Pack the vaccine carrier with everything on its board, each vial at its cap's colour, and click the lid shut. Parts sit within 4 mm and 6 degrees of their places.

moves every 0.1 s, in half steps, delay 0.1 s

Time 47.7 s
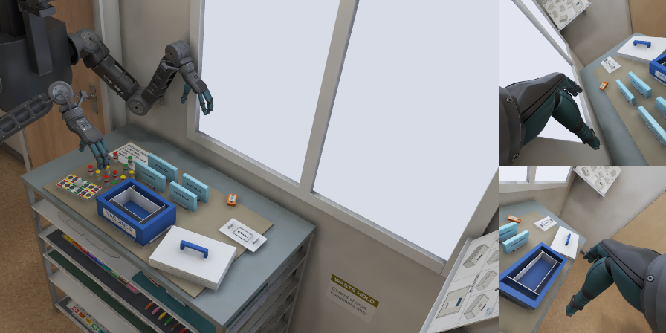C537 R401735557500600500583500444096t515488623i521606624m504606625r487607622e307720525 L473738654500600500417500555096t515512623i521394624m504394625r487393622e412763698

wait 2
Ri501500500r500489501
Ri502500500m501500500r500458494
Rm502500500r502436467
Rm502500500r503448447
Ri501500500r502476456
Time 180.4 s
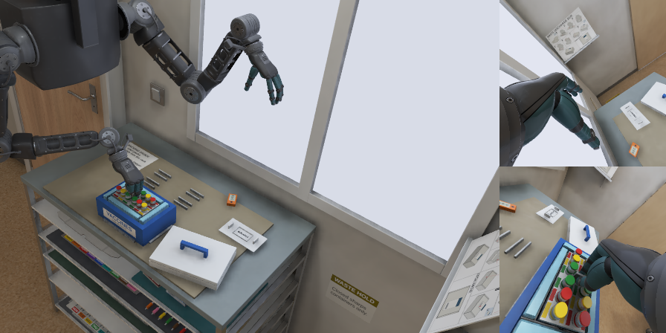C537 R430783569503600497574495433000t515539624i516554626m506545562r490542556e322733559 L531686594500600500422500563096t515512623i521394624m504394625r487393622e475711644

R500510500500498500500
R500510500e500500490
R500510500
R500508500
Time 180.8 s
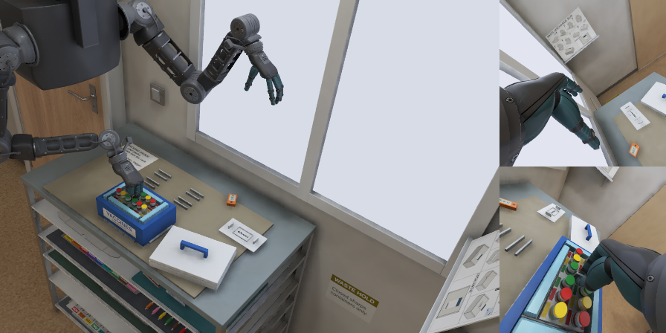C537 R429785569503600497575495434000t515539624i516554626m506545562r490542556e322733558 L531686594500600500422500563096t515512623i521394624m504394625r487393622e475711644

R500508502
R500510500
R502510500
R500510500
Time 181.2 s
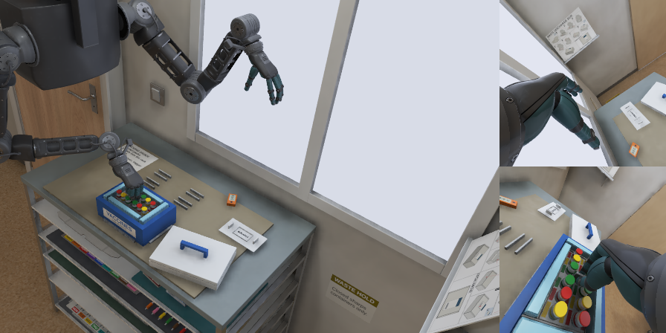C537 R429788569503600497575495434000t515539624i516554626m506545562r490542556e322733558 L531685594500600500422500563096t515512623i521394624m504394625r487393622e475711644

R500510500
R500510500
R500510500
R500510500
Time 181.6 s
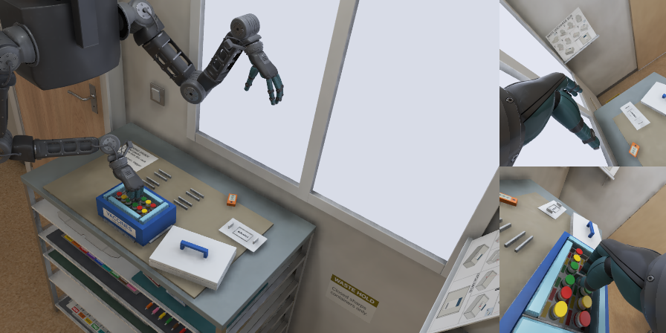C537 R430790569503600497575495434000t515539624i516554626m506545562r490542556e322733558 L531686594500600500422500563096t515512623i521394624m504394625r487393622e475711644

R500510500
R500510500
R500510500
R500510500
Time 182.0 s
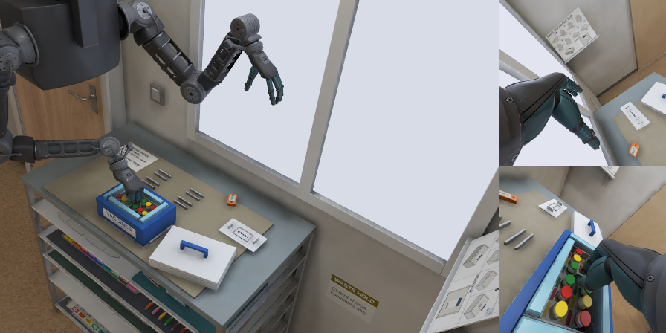C537 R430793569504600497575495434000t515539624i516554626m506545562r490542556e322733558 L531685594500600500422500563096t515512623i521394624m504394625r487393622e475711644

R498510500
R498512502
R498512502
R496512503
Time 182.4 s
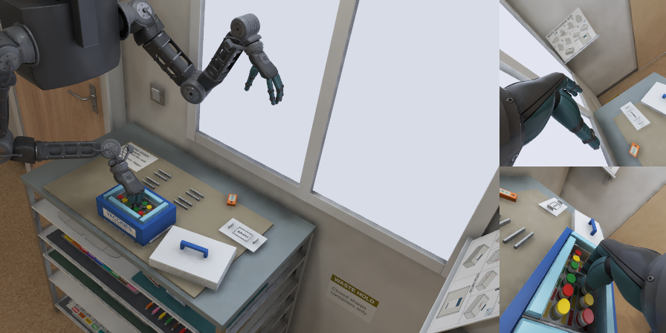C537 R430795568504600497575495434000t515540623i516555626m506545562r490542556e323733558 L531685594500600500422500563096t515512623i521394624m504394625r487393622e475711644

R496512503t502509498i503486495r500501500
R496514503
R500496500
R502486500t501511496i501488495
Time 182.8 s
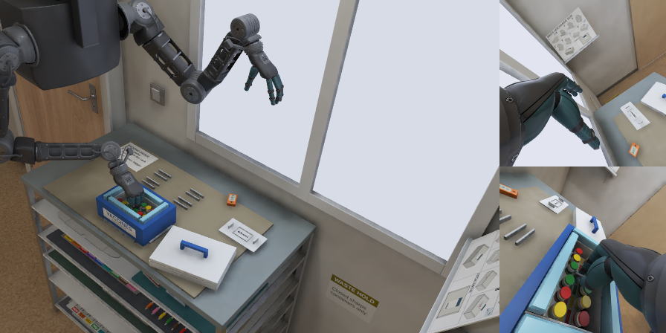C537 R429798569503600497575495434000t516539624i518554626m506545562r490543556e323733559 L531686594500600500422500563096t515512623i521394624m504394625r487393622e475711644

hold
R500498500
hold
hold
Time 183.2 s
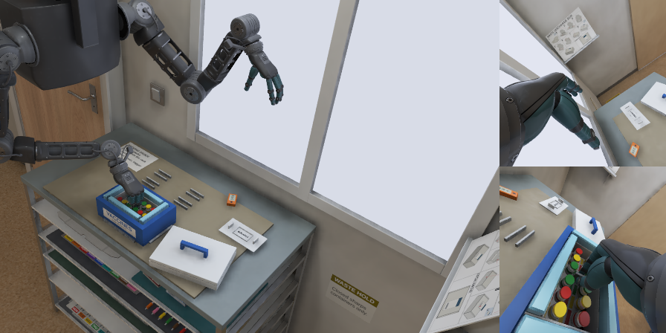C537 R430796569503600497575495434000t516539624i517553626m506545562r490543556e323733559 L531686594500600500422500563096t515512623i521394624m504394625r487393622e475711644

R500498500
R500504500
R498508500
R500510500
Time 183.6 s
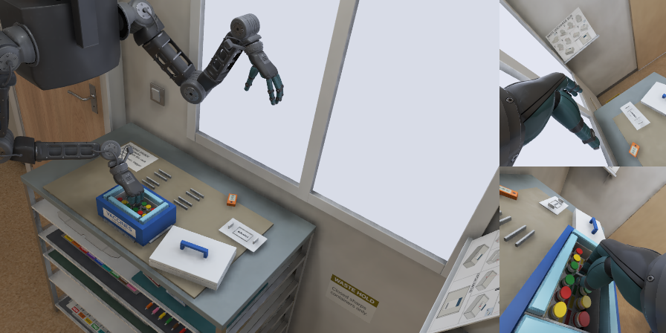C537 R429797569503600497575495434000t516539624i517553626m506545562r490543556e323733559 L531685594500600500422500563096t515512623i521394624m504394625r487393622e475711644

R500506500
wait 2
R500502500t501508497i501492497
R500500500t500502499i500498499
Rt500498500i500502500
R500496500t500496500i500504500
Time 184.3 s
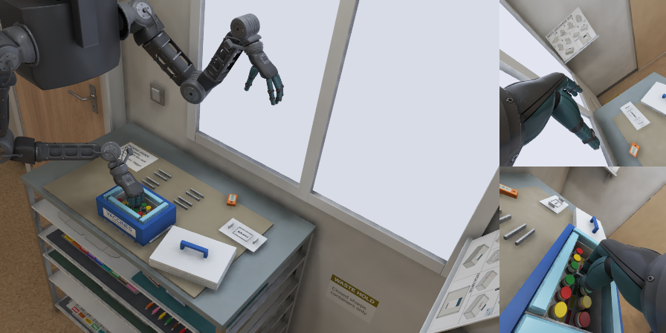C537 R429798569503600497575495434000t515538624i517554626m506545562r490543556e323733559 L531686594500600500422500563096t515512623i521394624m504394625r487393622e475711644

R500478500t500494500i499506500m500500501r500499501
R500460500i499506500m500499505r500498505
R498450500t500498500m500499504r500499505
R502446502t500502500i500499500m500499511r500498509
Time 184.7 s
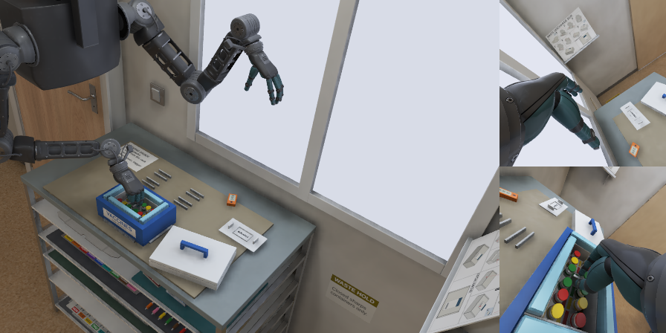C537 R430793569504600497575495434004t515533624i516559625m506545564r490542557e322733559 L531686594500600500422500563096t515512623i521394624m504394625r487393622e475711644

R521446507500500498500t500506499i500494499m500499508r500499506
R545446515t500504500i500496500e540508510
R568436524498498498500t500503499i500497499
R583422528495498497500t500500501i500501501
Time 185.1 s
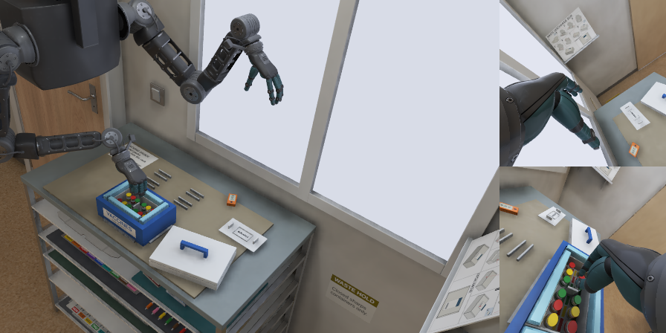C537 R434782570504600497575495434000t515536624i516557625m507543574r490540566e325734561 L531686594500600500422500563096t515512623i521394624m504394625r487393622e475711644

R588416531495498497500t500502499i500497499
R583420530497498496500t500506498i501493498m500500498r500500498
R566436524t500499500i500501500m500501500r500500501e578496504
R545458517500498498500r500500501e562496482
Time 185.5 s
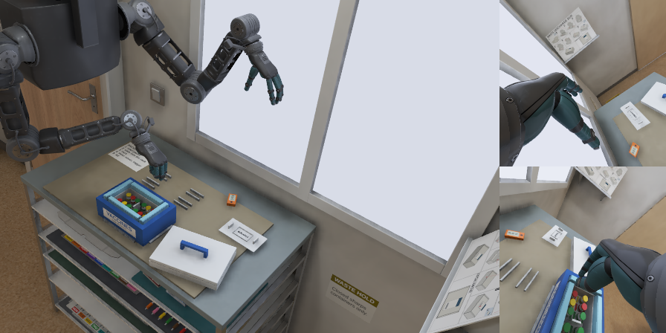C537 R452765576507600494576491435000t515539623i516554624m507543574r490541565e343735567 L531685594500600500422500563096t515512623i521394624m504394625r487393622e475711644

R523480507e534498483
R507494503
hold
hold
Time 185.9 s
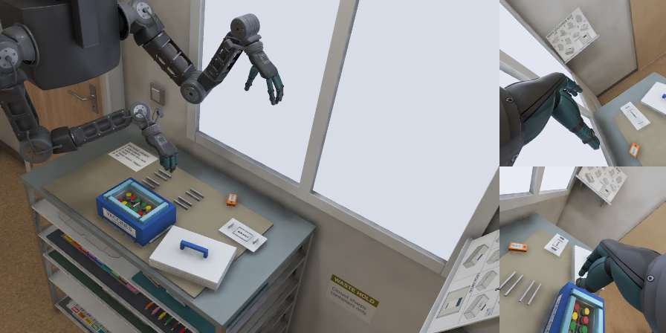C537 R458759579508600494576490436000t515536624i516557625m507544574r490541566e352734565 L531685594500600500422500563096t515512623i521394624m504394625r487393622e475711644

hold
hold
R500502498
hold
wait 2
